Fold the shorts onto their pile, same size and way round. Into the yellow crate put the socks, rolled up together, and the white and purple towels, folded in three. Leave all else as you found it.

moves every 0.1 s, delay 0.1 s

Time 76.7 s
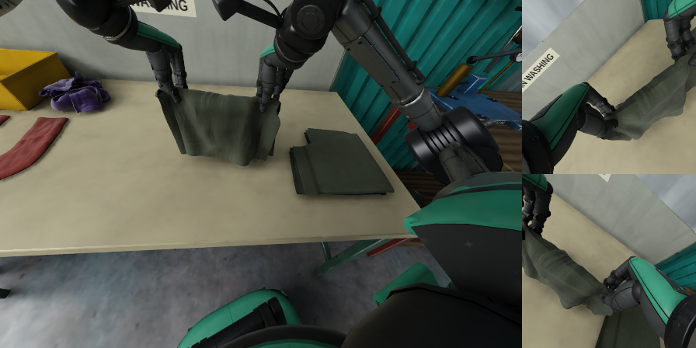C550 R509546344491599505490494599004t516531625i523549625m504550625r487547621l472588610e591541311 L461546346509599504480506402004t516470625i524451625m506450626r487452622l473451609e407531255 E474540

R498478502502496500500 L497478498501496500500
R496477505502495500500 L495477496502495500500
R493478507502494500500 L493477495502494500500
R492478508502494500500 L492479495502494499500
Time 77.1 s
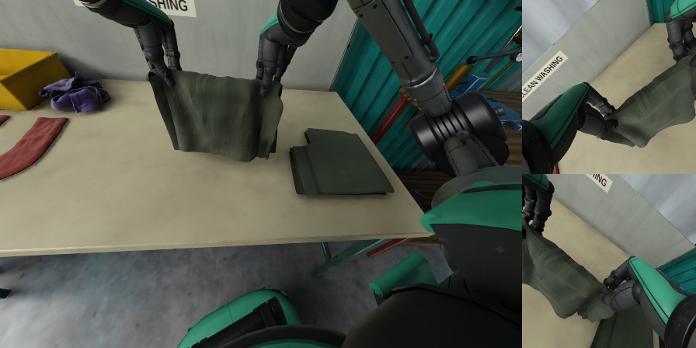C550 R508537345491599506486492599004t516531625i523549625m504550625r487547621l472588610e589536313 L460537346509599506485508401004t516470625i524451625m506450626r487452622l473451609e407526255 E474540

R492481509503494501500 L491481494501495499500
R491483509503494501500 L491483494502494499500
R490485510503493501500 L492485494502493500500
R489486510504491501500 L491486493503491499500
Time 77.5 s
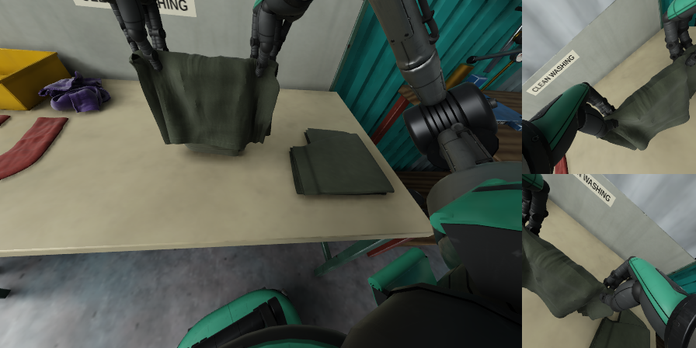C550 R505529349490599509477489597004t516531625i523549625m504550625r487547621l472588610e585534315 L456529344510599510493510401004t515470625i524451625m506450626r487452622l473451609e406523253 E474540

R488487511504490501500 L491486492503491499500e493492492
R487487511504490501500 L491487492503491499500e493492492
R486489512504491501500 L491490492503491499500
R486492512504491501500 L491492493503490499500
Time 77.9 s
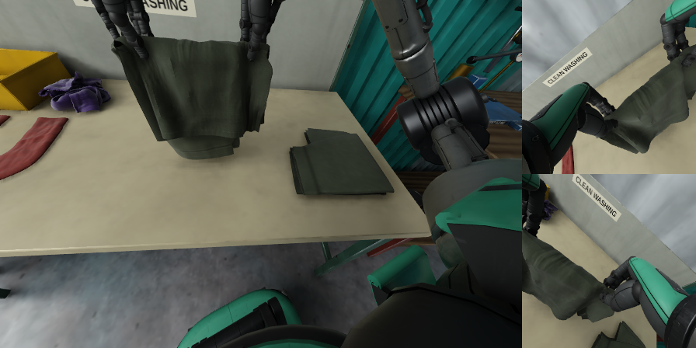C550 R500524354487598512465484592004t517531625i523549625m504550625r487547621l472588610e582532317 L453524341510598515506514401004t515470625i524451625m506450627r487452622l473451609e403521251 E474540

R485495512504490501500 L491494493503490499500
R485497512504490501500 L492496493502491499500
R485498511504491501500 L493499493502491499500
R485499511504491501500 L493499493503491499500
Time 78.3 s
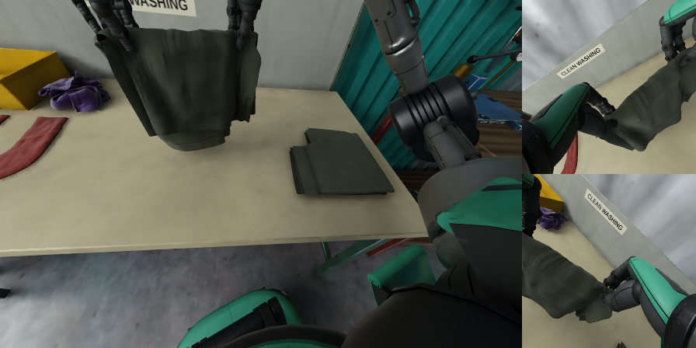C550 R494521359485598515453479586004t517531625i523550625m504550625r487547621l472588610e578533318 L449521338509598520519518404004t514469625i524451625m506449627r487452622l473451609e401520248 E474540

R485500510504490501500 L494499493503491499500
R484500510504490501500 L494499493503490499500
R484499510504491501500 L494499494503490499500
R484499510504491501500 L495500494503491499500
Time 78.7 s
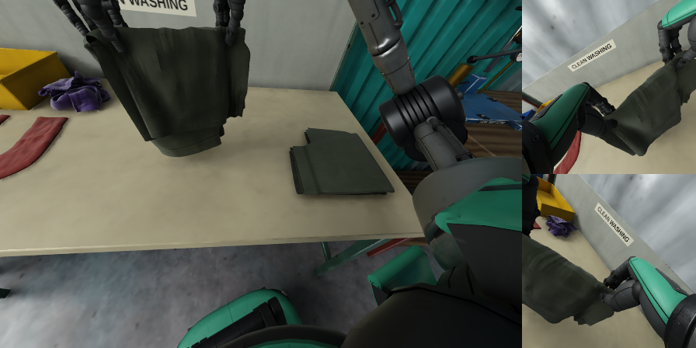C550 R487521363481597518442474577004t517531625i523550625m504550625r487547621l472588610e575534319 L447521336507597525532522408004t514469625i524451625m506449627r487452622l473451609e399520246 E474540

R484499510504490501500 L495500495503491499500
R484499510504490501500 L496500495503491499500
R483499510504490501500 L496499495503490499500
R483500509504491501500 L496498495503491499500
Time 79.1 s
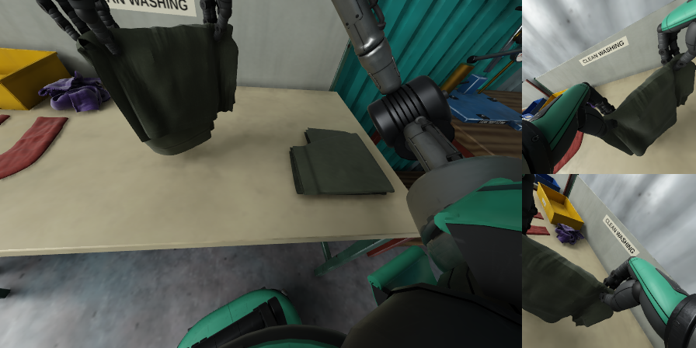C550 R480521368478595520432470567004t517531625i523550625m504550625r487547621l472588610e570535320 L444522334505595530544525414004t513469625i524451625m506449627r487452622l473451609e398520245 E474540

R482500508504491501500 L496499495502491499500e500495499
R482499508504491501500 L496499496502491499500
R482498508504490501500 L497499496503490499500
R482498508504490501500 L497499496503490499500
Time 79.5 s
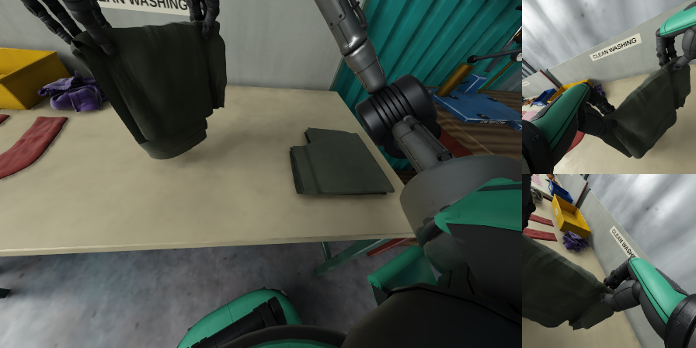C550 R472521371474594522424466556004t517531625i523550625m504550625r487547621l472588610e565535321 L443521333502594534556527421004t513469625i524451625m506449627r487452622l473451609e398519244 E474540

R482499508504490501500 L498499496503491499500
R481500508504491502500 L498499497503491499500
R481500507504491502500 L498499497503491499500
R481499507504491501500 L498499498503491499500
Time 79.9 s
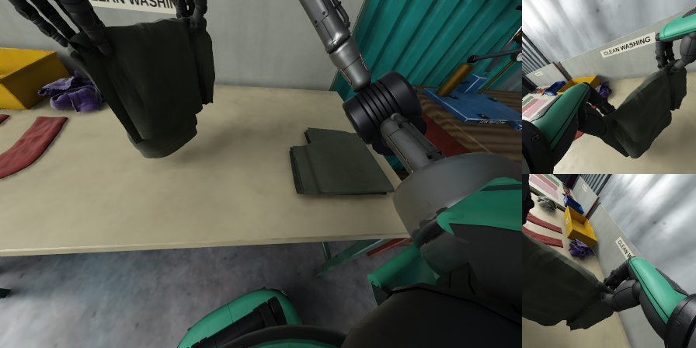C550 R464521375470593522418463543004t518531625i523550625m504551625r487547621l472588610e558535321 L442521332499592538566529431004t513469625i524451625m506449627r487452622l473451609e399519245 E474540

R481499507504490501500 L498499498503491499500
R481499506504490501500 L498499498503490499500
R481499506504491501500 L499499499503490499500
R481499505504491501500 L499499499503491499500
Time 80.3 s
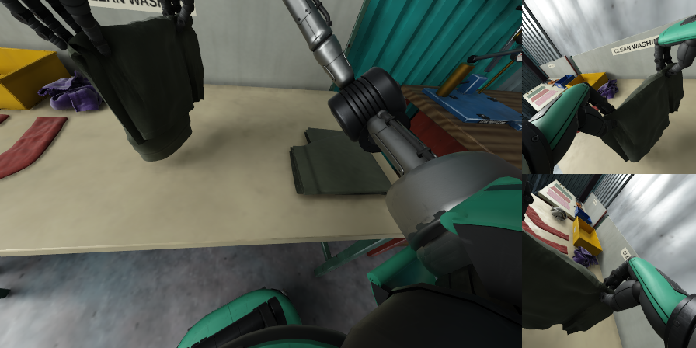C550 R456521378465591522413460529004t518531625i523550625m504551626r487547621l472588610e551534321 L440521331495591542575531442004t513469625i524451625m506449627r487452622l473451609e400518247 E474540

R480500505504490501500 L499499499503491499500e505495504
R480499505504490501500 L499499500503491499500e505491503
R482498504504491501500 L499499500503491499500e505488502
R484499503504493501500 L499499500502492499500
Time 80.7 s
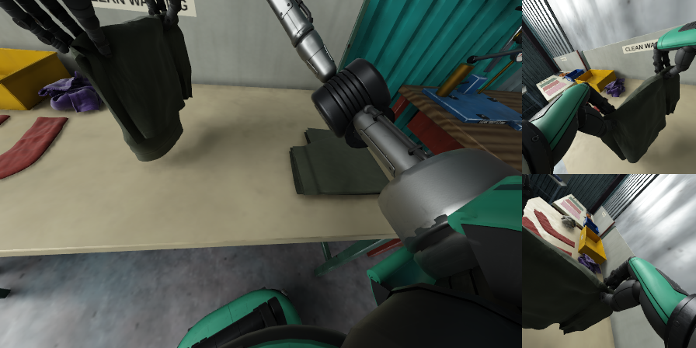C550 R448522380461590522411458515004t518531625i523550625m504551626r487547621l472588610e542531320 L440522332490589545582532453004t513469625i524451625m506449627r487452622l473451609e403517249 E474540

R487499503503494501500 L500499500502494499500e503492501
R491499502502496500500 L501499500501496500500
R496500501501498500500 Le501493499
R499498500
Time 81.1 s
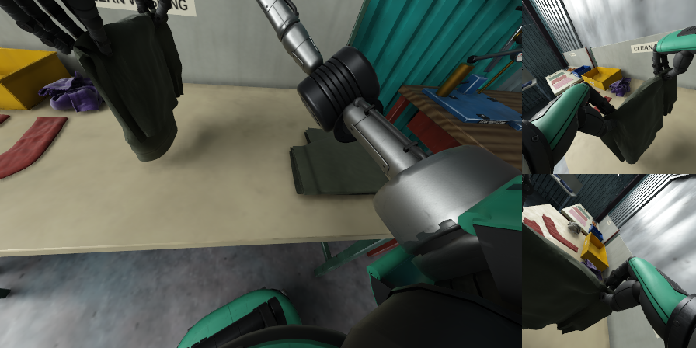C550 R442522381459589522410457506004t518531625i523550625m504551626r487547621l472588610e535527319 L439522332487588546587533462004t513469625i524451625m506449627r487452622l473451609e404513250 E474540

hold
hold
hold
hold
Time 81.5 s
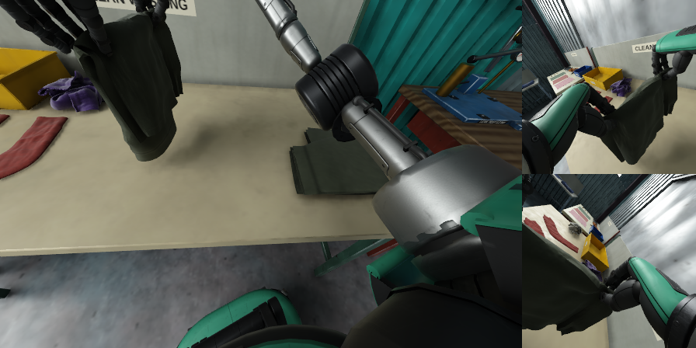C550 R441521381459588522410457505004t518531625i523550625m504551626r487547621l472588610e534527318 L439521333486588546587533463004t513469625i524451625m506449627r487452622l473451609e404512250 E474540

hold
hold
hold
hold
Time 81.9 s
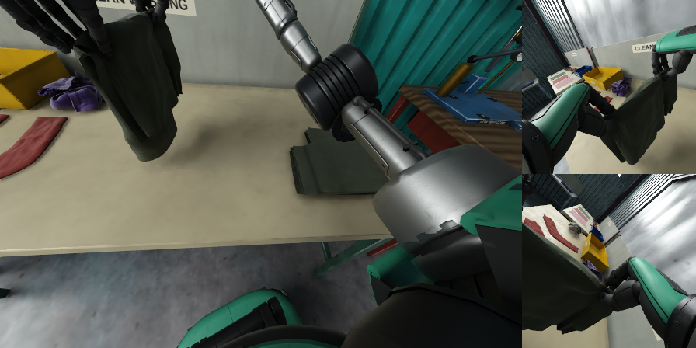C550 R441521381459588522410457505004t518531625i523550625m504551626r487547621l472588610e535527318 L439521333486588546587533463004t513469625i524451625m506449627r487452622l473451609e405512250 E474540

hold
hold
hold
hold
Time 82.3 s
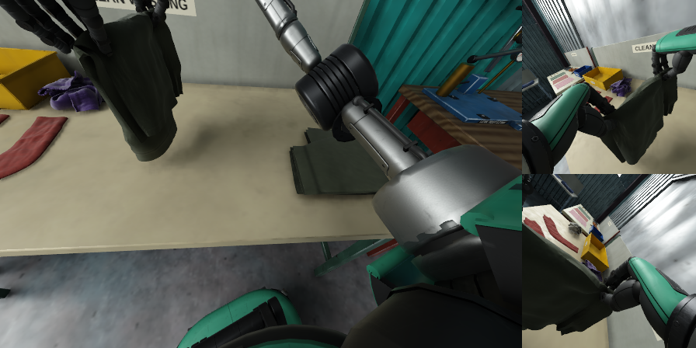C550 R441521381459588522410457505004t518531625i523550625m504551626r487547621l472588610e535527318 L439521333486588546587533463004t513469625i524451625m506449627r487452622l473451609e405512250 E474540

hold
hold
B498497501
B493490502
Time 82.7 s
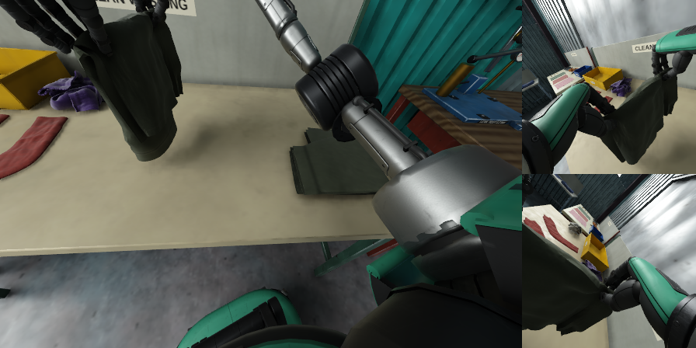C550 R441521381459588522410457505004t518531625i523550625m504551626r487547621l472588610e535527318 L439521333486588546587533463004t513469625i524451625m506449627r487452622l473451609e405512250 E474540

R502499500 B487481504
B481472505
B476464507
B472458508
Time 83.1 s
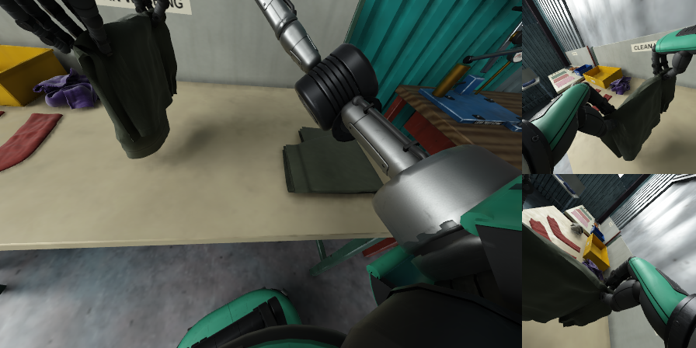C550 R441522381459589522410457505004t518531625i523550625m504551626r487547621l472588610e533527319 L439522332487588546587532463004t513469625i524451625m506449627r487452622l473451609e403512250 E474540

B470456509
B470457509
B473460508
L499499498 B477465507
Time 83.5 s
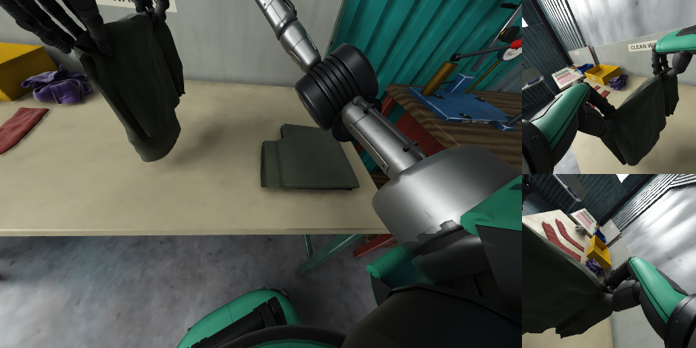C550 R441521381458588522410456505004t518531625i523550625m504551626r487547621l472588610e532527319 L439521333486588546587533463004t513469625i524451625m506449627r487452622l473451609e402512251 E474540

B482473505
L498500500500500499500 B487482504
B494491502
B497494501
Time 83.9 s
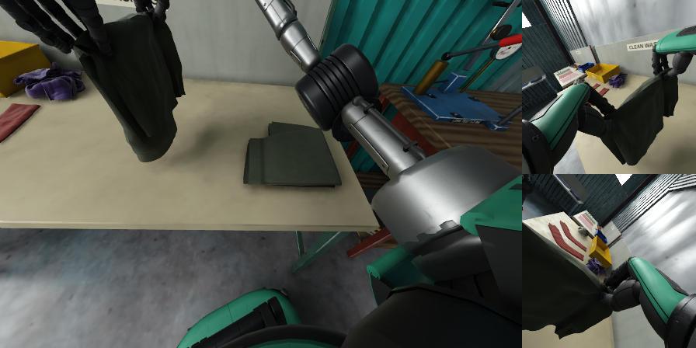C550 R441521381458588522410456505004t518531625i523550625m504551626r487547621l472588610e533527318 L439521333486588546587533463004t513469625i524451625m506449627r487452622l473451609e403512250 E474540

B496491501
B492482503
B488474505
B484466506
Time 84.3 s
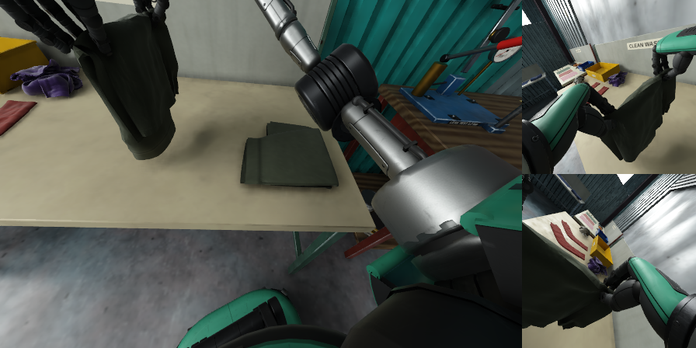C550 R441522381459589522410457505004t518531625i523550625m504551626r487547621l472588610e535527318 L439522332487588546587532463004t513469625i524451625m506449627r487452622l473451609e404512250 E474540

B482460506
B480454507
B478451508
B477448509
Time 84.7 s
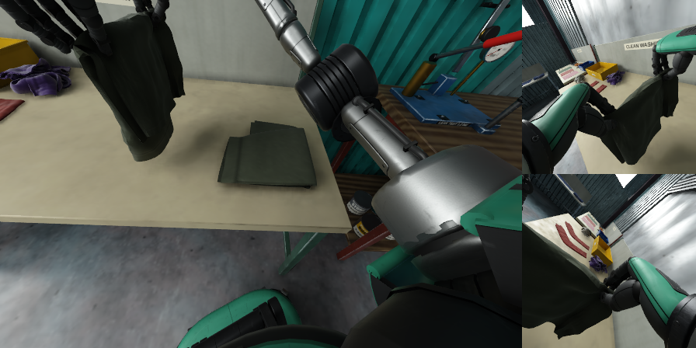C550 R441521381459588522410457505004t518531625i523550625m504551626r487547621l472588610e532527318 L439521332487588546587532463004t513469625i524451625m506449627r487452622l473451609e402512250 E474540

B477447509
B477447509
B477448509
B478451508
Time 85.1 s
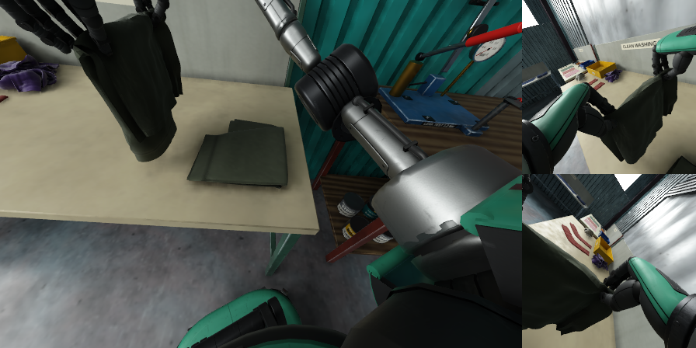C550 R441521381459588522410457505004t518531625i523550625m504551626r487547621l472588610e532527318 L439521332487588546587532463004t513469625i524451625m506449627r487452622l473451609e401512250 E474540

B479455508
B481460507
B484465506
B488472504
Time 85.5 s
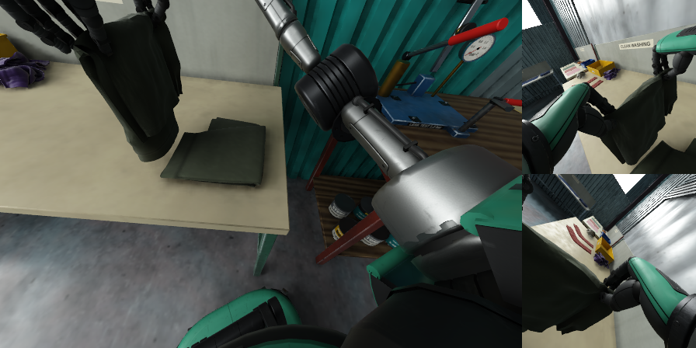C550 R441521381458588522410456505004t518531625i523550625m504551626r487547621l472588610e532527318 L439521333487588546587533463004t512469625i524451625m506449627r487452622l473451609e402512250 E474540

B492480503
B495489502
hold
hold
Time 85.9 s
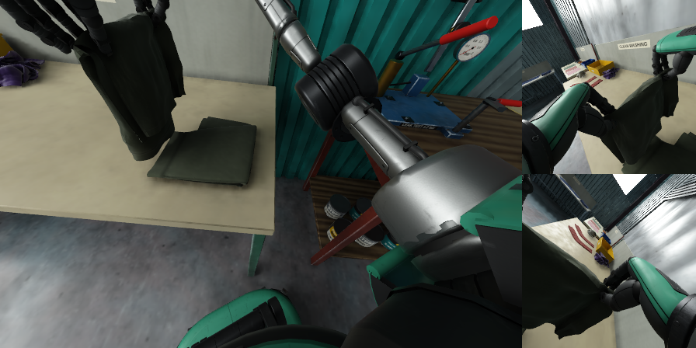C551 R441521381458588522410456505004t518531625i523550625m504551626r487547621l472588610e534527318 L439521332487588546587533463004t512469625i524451625m506449627r487452622l473451609e404512250 E474540

hold
hold
hold
hold
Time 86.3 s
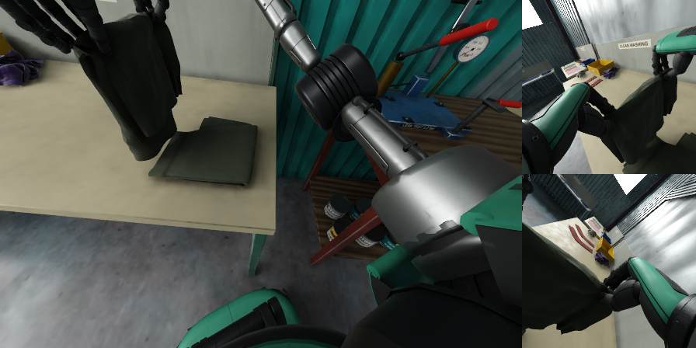C550 R441521381459588522410457505004t518531625i523550625m504551626r487547621l472588610e535527318 L439521332487588546587532463004t512469625i524451625m506449627r487452622l473451609e405512250 E474540

hold
hold
R500499499 L500499499500500500500 E501500
E514493
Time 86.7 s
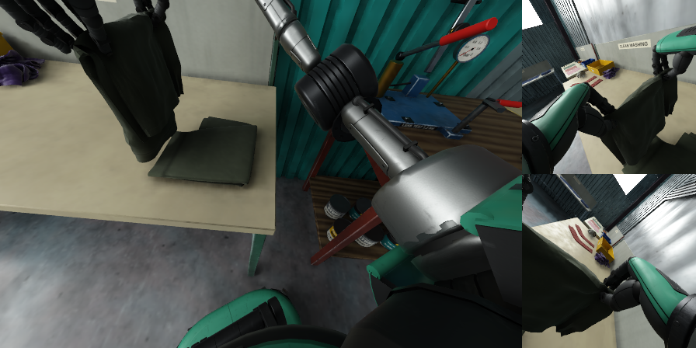C550 R441521381459588522410457505004t518531625i523550625m504551626r487547621l472588610e535527318 L439521332487588546587532463004t512469625i524451625m506449627r487452622l473451609e405512250 E474540

E538481
E561469
E569465
E554473
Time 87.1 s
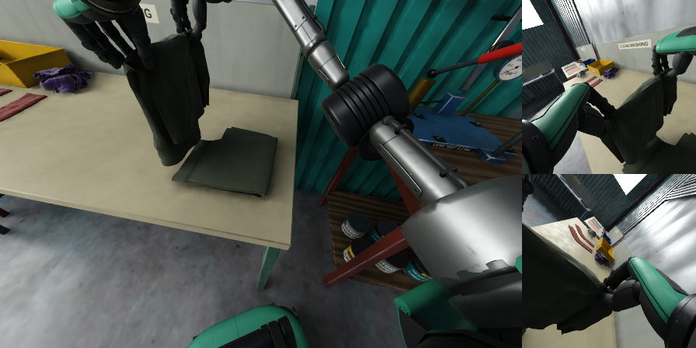C547 R465523387462588528412457518004t518531625i523550625m504551626r487547621l472588610e548529312 L456523340494588547581532451004t512469625i524451625m506449627r487452622l473451609e409514263 E483536

hold
hold
hold
hold
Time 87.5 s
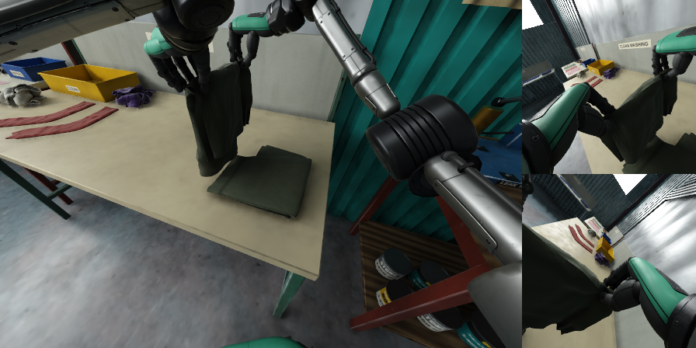C543 R488524390467588533415457531004t518531625i523550625m504551626r487547621l472588610e560530304 L472524345500588548573532440004t512469625i524451625m506449627r487452622l473451609e415515275 E491532

hold
hold
hold
hold
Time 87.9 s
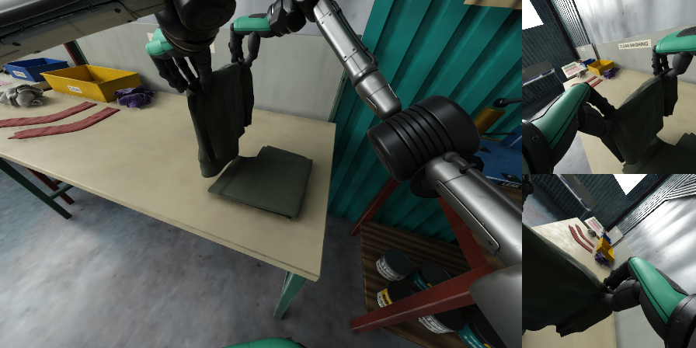C543 R489524390467588533415457531004t518531625i523550625m504551626r487547621l472588610e560530303 L473524345501588548573532440004t512469625i524451625m506449627r487452622l473451609e416515276 E491532

hold
hold
hold
hold
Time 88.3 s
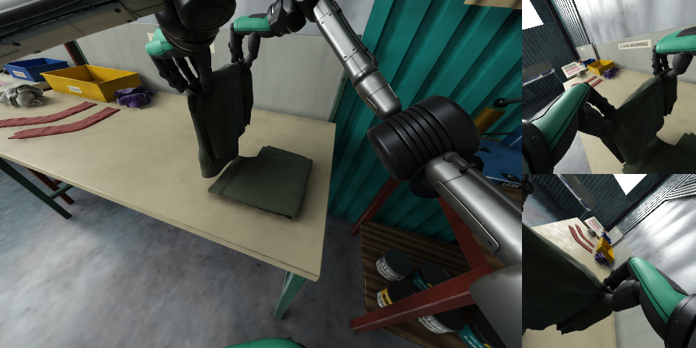C543 R489524390467588533415457531004t518531625i523550625m504551626r487547621l472588610e560530303 L473524345501588548573532440004t512469625i524451625m506449627r487452622l473451609e416515276 E491532

hold
hold
hold
hold
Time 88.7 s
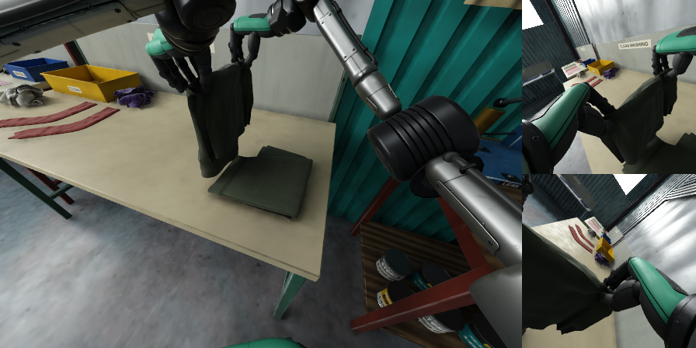C543 R489524390467588533415457531004t518531625i523550625m504551626r487547621l472588610e560530303 L473524345501588548573532440004t512469625i524451625m506449627r487452622l473451609e416515276 E491532

hold
hold
hold
hold
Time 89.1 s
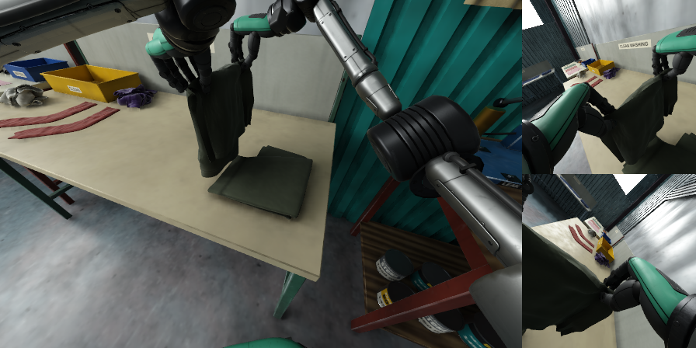C543 R489524390467588533415457531004t518531625i523550625m504551626r487547621l472588610e560530303 L473524345501588548573532440004t512469625i524451625m506449627r487452622l473451609e416515276 E491532

hold
hold
hold
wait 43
R501502498 L500502497
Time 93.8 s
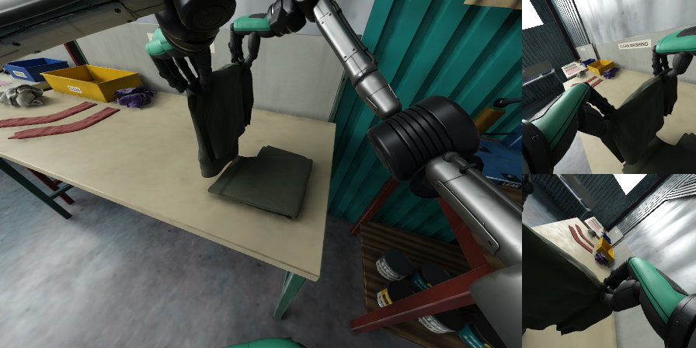C543 R489524390467588533415457531004t518531625i523550625m504551626r487547621l472588610e560530303 L473524345501588548573532440004t512469625i524451625m506449627r487452622l473451609e416515276 E491532

R502505496 L500505495e496497497
R503508494 L500509493e495496496
R505510493 L502510492e496494496
R507512493 L504512492e498494497
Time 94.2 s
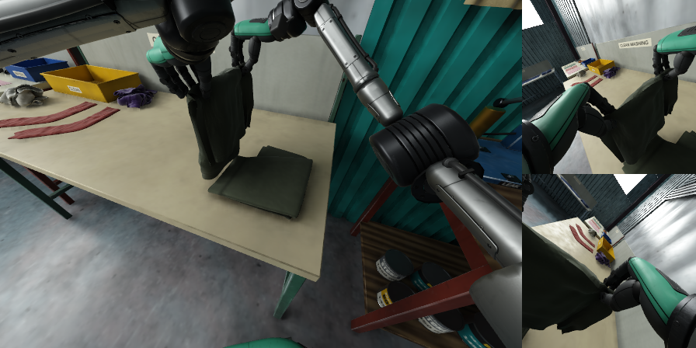C543 R489527388467588533415457531004t518532625i523550625m504551626r487547621l472588610e562533303 L473527343500588548573533440004t512469625i524451625m506449627r487452622l473451609e414515275 E491532

R509514495 L506513494e499492497
R511513496 L509513495e503488498
R513513496 L512513494e506487500
R515514495 L514513493e508488500
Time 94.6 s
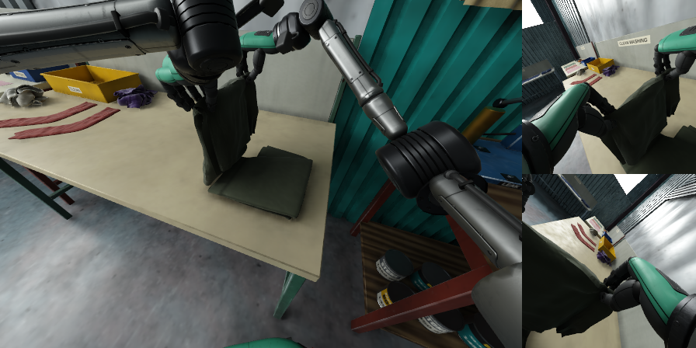C543 R492532386467588533415457531004t518532625i523550625m504551626r487547621l472588610e567538303 L476532341501588548573533440004t512469625i524451625m506449627r487452622l473451609e415511274 E491532

R515510496 L515511494e509487500
R515512495 L514512494e510487500
R514514496 L513514494e510488500
R513513497 L512513495
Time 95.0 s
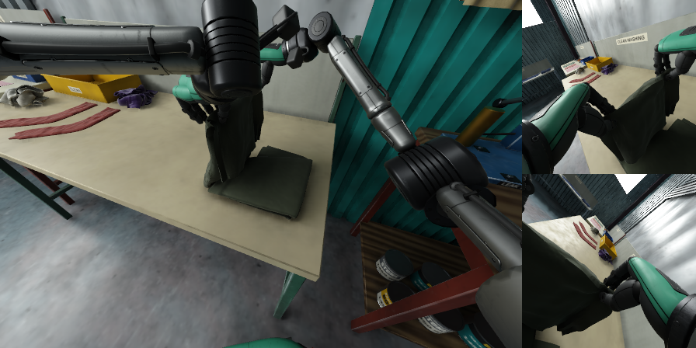C543 R498538385467588533415457531004t518532625i523550625m504551626r487547621l472588610e573544301 L481538340501588548573533440004t512469625i524451625m506449627r487452622l473451609e418506274 E491531

R513513497 L512513495
R512514496 L512514494
R512514496 L511514495e510497503
R512514497 L511514495e511492501
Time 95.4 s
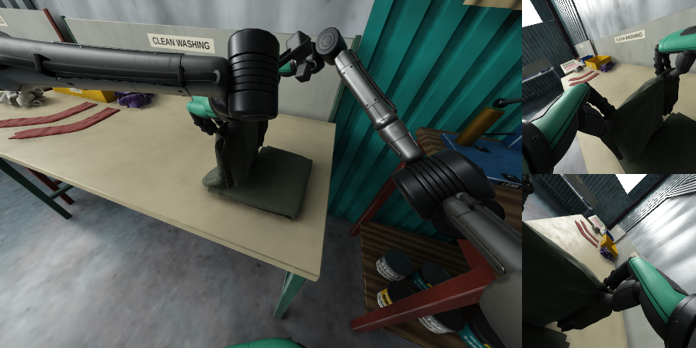C543 R503543383467588533415457531004t518532625i523550625m504551626r487547621l472588610e578548299 L486543338501588548573533440004t512469625i524451625m506449627r487452622l473451609e422506276 E491532

R513513497 L511514495e511495502
R513514497 L512515495e511500504
R512514497 L511514496e511503505
R512514497 L511513495
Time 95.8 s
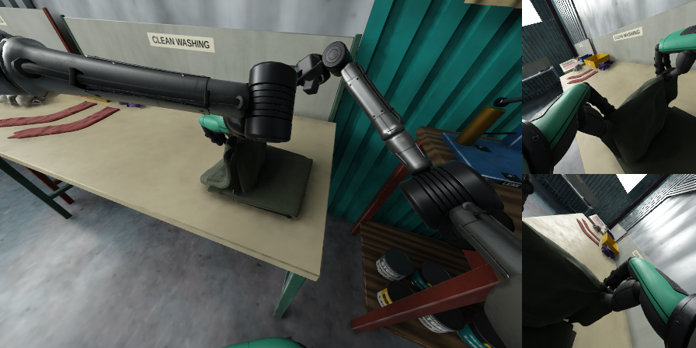C543 R507549382467588533415457531004t518532625i523550625m504551626r487547621l472588610e582552297 L490549337501588548573533440004t512469625i524451625m506449627r487452622l473451609e427504277 E491532

R512514496 L511514494
R513513496 L512514494
R513513497 L513514495
R514513497 L513513495
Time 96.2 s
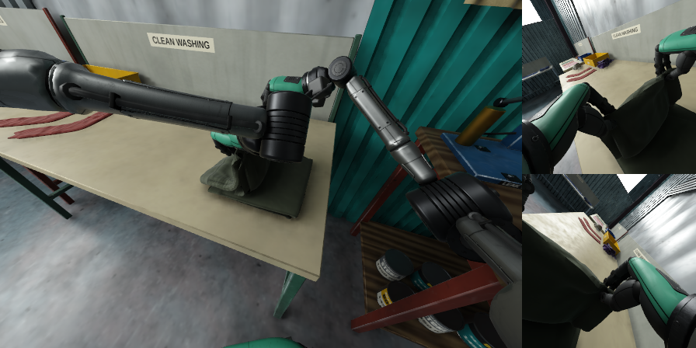C543 R512555381467588533415457531004t518532625i523550625m504551626r487547621l472588610e586556294 L495555335501588548573533440004t512469625i524451625m506449627r487452622l473451609e431506279 E491532

R514513496 L513513495
R514513496 L513513494
R514512497 L513513494
R513512496 L513513494
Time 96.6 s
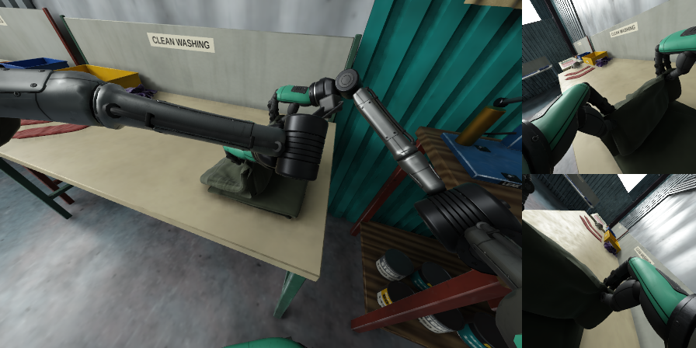C543 R517560379467588533415457531004t518532625i523550625m504551626r487547621l472588610e590559291 L500560334501588548573533440004t512469625i524451625m506449627r487452622l473451609e436509281 E491532

R514512496 L513513494
R514513496 L513513494
R514512497 L513513494e514505503
R514512497 L514513494e514503502
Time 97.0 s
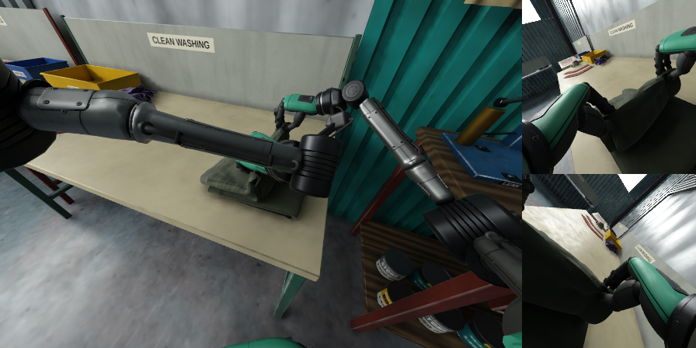C543 R522565378467588533415457531004t518532625i523550625m504551626r487547621l472588610e594562288 L505565333500588548573533440004t512469625i524451625m506449627r487452622l473451609e441512283 E491532

R514513496 L513512495e514505502
R514511496500500500500 L514512494e512514504
R514513496 L514513493e510521505
R514513497 L514513495e509526505
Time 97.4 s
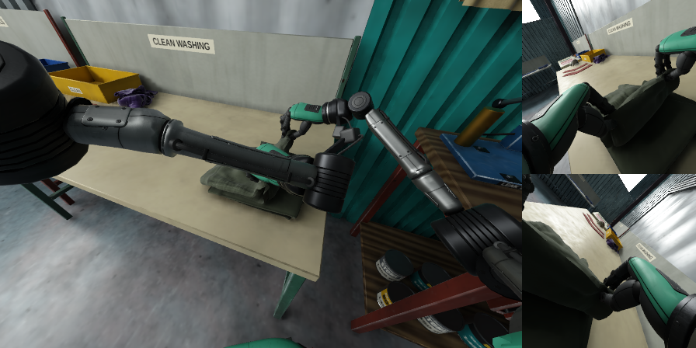C543 R527570377467588533415457531004t518532625i523550625m504551626r487547621l472588610e597564284 L511570331500587548573533440004t512469625i524451625m506449627r487452622l473451609e447515285 E491531

R514511497 L514512495e509525504
R514513496 L513513494e509526503
R514512496 L514512494e510525502
R515511497 L514511495e510524501
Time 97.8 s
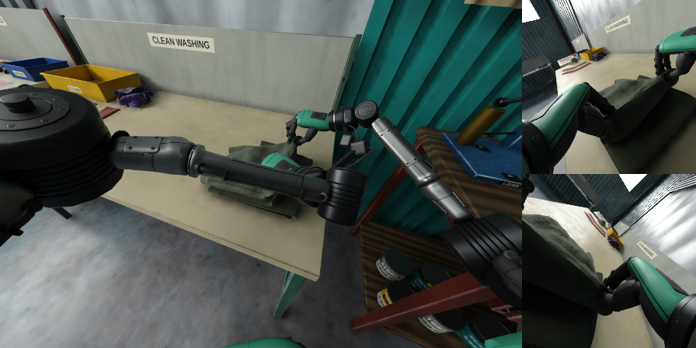C543 R533576375467588533415457531004t518532625i523550625m504551626r487547621l472588610e600566281 L516575330500588548573533440004t512469625i524451625m506449627r487452622l473451609e451526286 E491532

R514512496 L514513494e510525500
R513510497 L513511494e510521499
R512509497 L512510494e509515498
R509508497 L509508495
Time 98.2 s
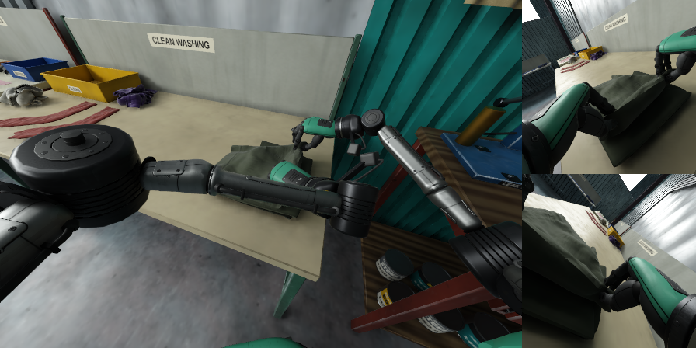C543 R538580374467588533415457531004t518532625i523550625m504551626r487547621l472588610e603567277 L521580328500588548573533440004t512469625i524451625m506449627r487452622l473451609e456535286 E491532

R507505499 L507506496
R504503500
L502502498
R501499500
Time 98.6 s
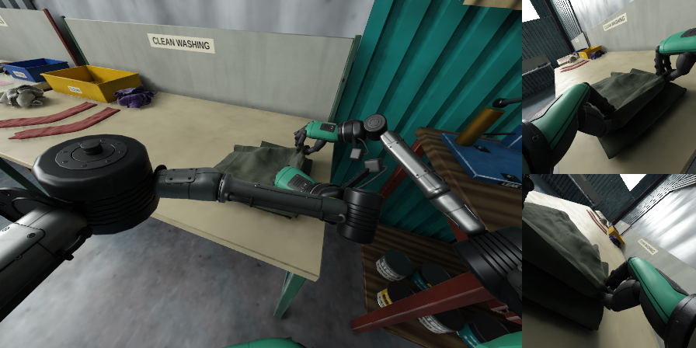C543 R540583373467589533415457531004t518532625i523550625m504551626r487547621l472588610e604568276 L523582328500588548573533440005t513469625i524451625m506449627r487452622l473451609e458537286 E491532

hold
hold
R503500499500500501500 L503501497
R506502498501500502500 L505502495
R510504496501501503500 L508504494500501501500
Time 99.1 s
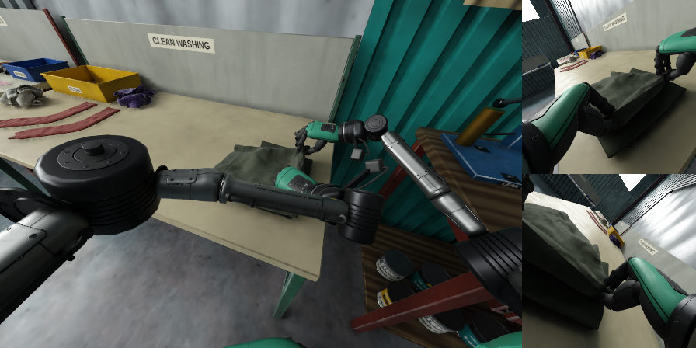C543 R541583373466588533416456531004t518532625i523550625m504551626r487547621l472588610e604568276 L524583327500588548573533440004t512469625i524451625m506449627r487452622l473451609e459537286 E491532

R512505494502501503500 L511506492501501501500e511499498
R514507493502500503500 L513508491501501501500e514498498
R513509493502500504500 L513509491500501501500e514500497
R512510494501500504500 L512511492500501501500
